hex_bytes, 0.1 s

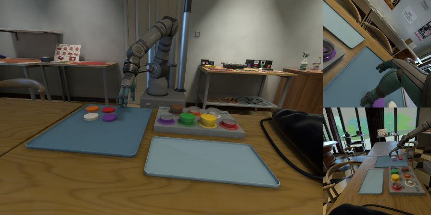R -125 207 590, 0 100 -3, -25 -3 -97, 77, tips 13 -5 105, 20 84 105, 5 84 105. Base. Camera 299, 2 36 93, 100 -4 0

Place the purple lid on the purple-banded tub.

73681A8758177F387F0B8800800800800800800800800800800800800
